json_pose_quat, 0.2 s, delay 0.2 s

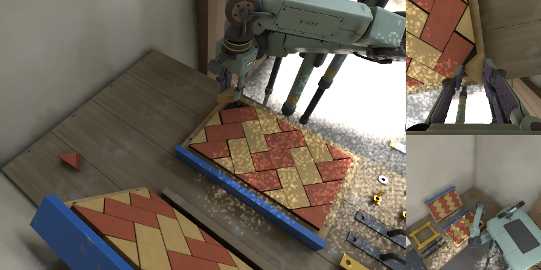R 431 117 953, 0 -1 -100, 12 -99 1, 34. Base. Camera 765 453 1454, -31 -44 -84, -81 59 -1
{"arm": {"position": [0.431, 0.117, 0.953], "rotation": [0.003, 0.998, 0.061, 0.002], "gripper": 0.034}, "base": [0.000, 0.000, 0.000]}

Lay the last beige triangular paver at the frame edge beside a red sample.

{"arm": {"position": [0.425, 0.123, 0.943], "rotation": [0.005, 0.987, 0.159, 0.002], "gripper": 0.026}}
